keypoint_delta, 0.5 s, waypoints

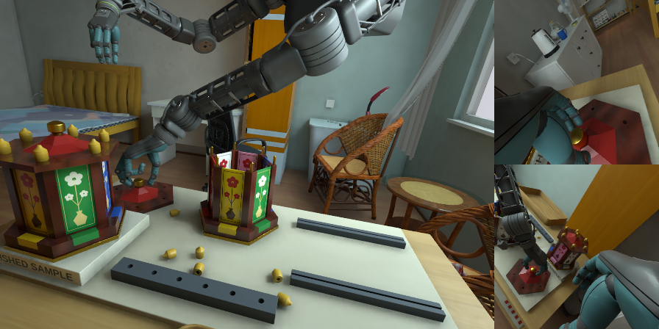R -412 -2 835, 0 100 0, 11 0 -99, 63, tips 15 8 124, 23 86 125, 6 86 126, -10 40 66. L -268 302 645, -7 100 -3, 96 7 28, 39, tips 15 -20 124, 24 -73 125, 7 -74 125, -10 -40 66. Base. Camera 1143, 3 34 94, 100 -8 0

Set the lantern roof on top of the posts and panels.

R500500500 L500501498486499498515501507t500494500i500508500m500510500r500500500
